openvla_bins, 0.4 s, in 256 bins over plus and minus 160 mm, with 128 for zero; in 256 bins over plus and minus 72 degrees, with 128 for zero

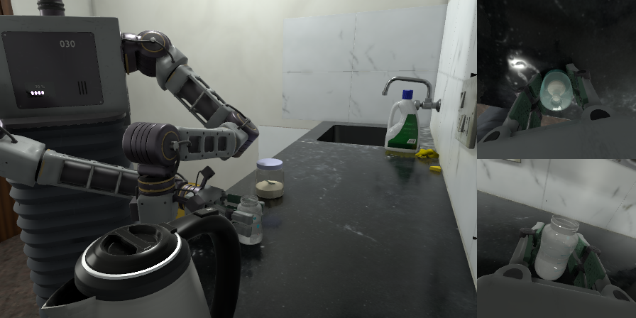R 26 128 701, 90 22 -39, -44 28 -86, 52. L -140 195 611, 3 96 29, 6 29 -96, 45. Camera 377, -3 -96 -29

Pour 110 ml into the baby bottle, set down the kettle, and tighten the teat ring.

128 128 128 128 128 128 96 128 121 126 128 128 128 82
